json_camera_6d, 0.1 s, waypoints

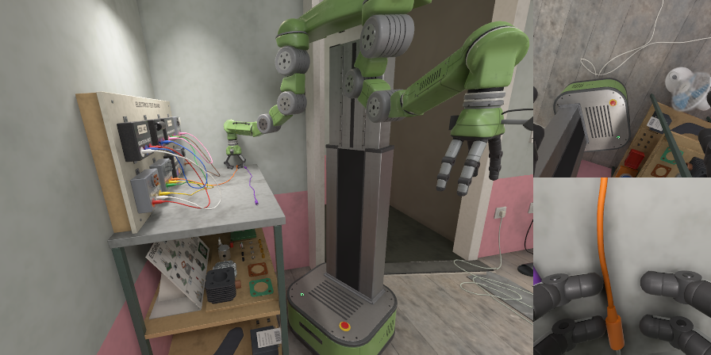R -191 -54 1484, 7 96 29, -100 7 0, 25, tips 18 -20 131, 18 21 131, -18 20 131, -18 -21 130. L 434 5 514, 7 96 28, -86 20 -47, 126, tips 18 74 147, 18 -74 147, -18 -74 147, -18 74 147. Base. Camera 1199, -7 -96 -28
{"right": {"position": [-0.191, -0.054, 1.484], "rotation": [0.017, 0.285, -0.958, -0.998, 0.070, 0.003], "gripper": 0.025, "thumb": [0.018, -0.020, 0.131], "index": [0.018, 0.021, 0.131], "middle": [-0.018, 0.020, 0.131], "ring": [-0.018, -0.021, 0.130]}, "left": {"position": [0.434, 0.005, 0.514], "rotation": [0.507, 0.213, -0.835, -0.860, 0.200, -0.470], "gripper": 0.126, "thumb": [0.018, 0.074, 0.147], "index": [0.018, -0.074, 0.147], "middle": [-0.018, -0.074, 0.147], "ring": [-0.018, 0.074, 0.147]}, "base": [0.000, 0.000, 0.000]}

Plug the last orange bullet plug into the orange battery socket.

{"right": {"position": [-0.189, -0.053, 1.486], "rotation": [0.097, 0.278, -0.956, -0.993, 0.094, -0.074], "gripper": 0.015, "thumb": [0.018, -0.015, 0.131], "index": [0.018, 0.016, 0.131], "middle": [-0.018, 0.015, 0.131], "ring": [-0.018, -0.015, 0.130]}, "left": {"position": [0.433, 0.005, 0.513], "rotation": [0.501, 0.212, -0.839, -0.863, 0.199, -0.465], "gripper": 0.126, "thumb": [0.018, 0.074, 0.147], "index": [0.018, -0.074, 0.147], "middle": [-0.018, -0.074, 0.147], "ring": [-0.018, 0.074, 0.147]}, "base": [0.000, 0.000, 0.000]}
